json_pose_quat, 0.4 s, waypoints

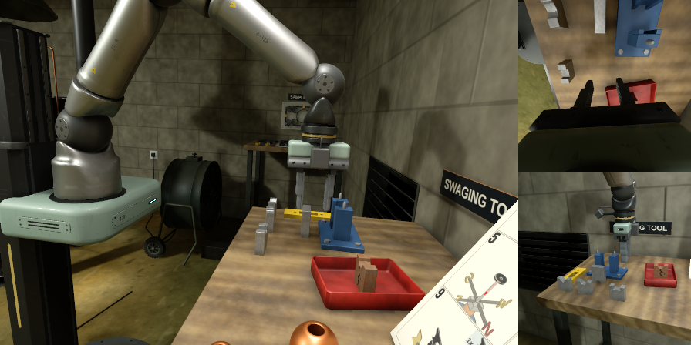R 584 -59 112, 0 0 -100, 99 10 0, 42. Camera 558 -614 278, -15 97 -20, 99 16 5
{"arm": {"position": [0.584, -0.059, 0.112], "rotation": [0.001, 0.670, 0.742, 0.002], "gripper": 0.042}}

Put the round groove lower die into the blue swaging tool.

{"arm": {"position": [0.487, 0.057, 0.070], "rotation": [-0.001, 0.660, 0.752, -0.001]}}
